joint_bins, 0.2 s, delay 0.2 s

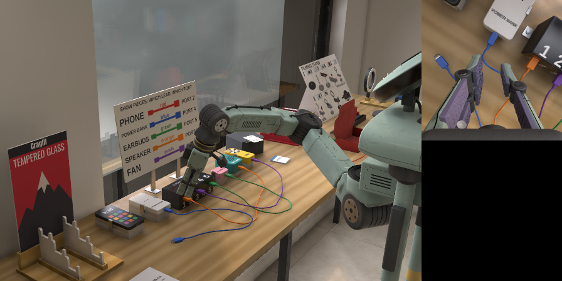R joints 35 110 -72 104 98 -90 41, 725 195 125, 33 12 -94, 51 -86 7, 25. Torso joints 568. Base. Camera -202 1342 830, 55 -76 -35, -80 -59 1

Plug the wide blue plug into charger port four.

116 127 126 123 132 123 108 53 128 128 128 128
